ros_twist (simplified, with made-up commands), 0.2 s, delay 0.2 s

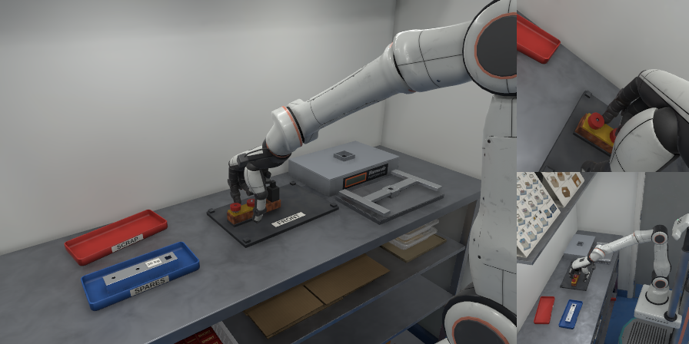R 626 126 67, 8 2 -100, 98 16 8, 42, tips 22 24 176, 20 114 179, 9 61 105, -14 57 94, -30 55 85. Base. Camera -151 450 531, 83 -38 -40, -43 -90 -3

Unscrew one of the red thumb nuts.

twist: {linear: {x: -0.001, y: 0.009, z: -0.003}, angular: {x: 0.00, y: 0.00, z: 0.00}}
gripper: {position: 0.040}
thumb: {thumb_x: 0.000, thumb_y: 0.000, thumb_z: 0.000}
index: {index_x: 0.000, index_y: -0.008, index_z: 0.000}
middle: {middle_x: 0.000, middle_y: 0.000, middle_z: 0.000}
ring: {ring_x: 0.000, ring_y: 0.000, ring_z: 0.000}
little: {little_x: 0.000, little_y: 0.000, little_z: 0.000}
cmd_vel: {linear: {x: 0.000, y: 0.000}, angular: {z: 0.00}}
